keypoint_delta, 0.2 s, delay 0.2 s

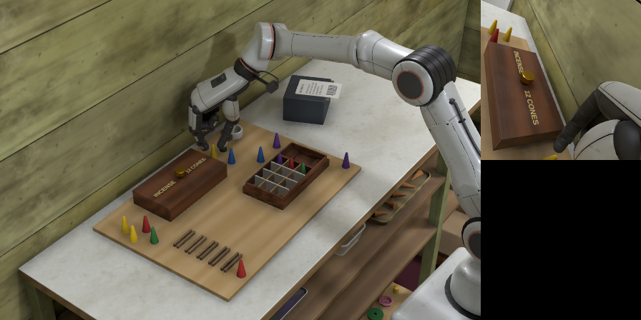R -88 1123 1604, -5 100 -1, -98 -5 -17, 6, tips 21 47 177, 22 87 178, 9 62 106, -14 57 94, -30 55 85. Camera 1182, -1 59 81, 100 2 0

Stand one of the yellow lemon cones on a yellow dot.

R500501500495500499507501501t500507500i501491500m500500500r500500500l500500500
